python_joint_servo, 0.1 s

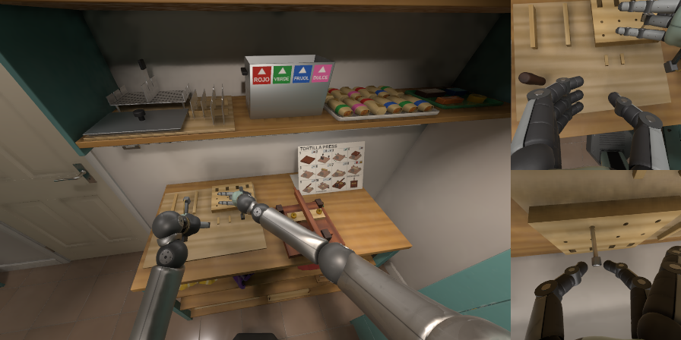R joints 41 1 -62 59 1 -43 -36, 730 87 114, 73 22 -64, -24 97 6, 24, tips 0 -22 145, 23 101 131, 0 19 147, -23 101 131. L joints -6 3 -7 126 25 -88 72, 511 236 189, 51 -2 -86, -1 -100 1, 38, tips 0 28 144, 23 -27 146, 0 -27 147, -23 -27 147. Torso joints 937. Base. Head 0 41. Camera 140 1 811, 75 0 -66, 0 -100 0
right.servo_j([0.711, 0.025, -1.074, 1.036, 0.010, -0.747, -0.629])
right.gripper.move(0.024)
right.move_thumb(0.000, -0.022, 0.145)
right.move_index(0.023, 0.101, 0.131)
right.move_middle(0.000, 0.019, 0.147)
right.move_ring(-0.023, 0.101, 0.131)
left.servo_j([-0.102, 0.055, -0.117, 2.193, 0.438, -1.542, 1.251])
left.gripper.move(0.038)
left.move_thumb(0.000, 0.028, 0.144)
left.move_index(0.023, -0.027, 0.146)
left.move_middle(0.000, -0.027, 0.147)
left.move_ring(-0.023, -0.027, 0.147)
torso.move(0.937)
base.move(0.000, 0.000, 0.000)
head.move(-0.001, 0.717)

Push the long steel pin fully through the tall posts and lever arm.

right.servo_j([0.715, 0.015, -1.076, 1.006, 0.011, -0.727, -0.629])
right.gripper.move(0.014)
right.move_thumb(0.000, -0.017, 0.145)
right.move_index(0.023, 0.103, 0.129)
right.move_middle(0.000, 0.013, 0.147)
right.move_ring(-0.023, 0.103, 0.128)
left.move_thumb(0.000, 0.029, 0.144)
left.move_index(0.023, -0.026, 0.146)
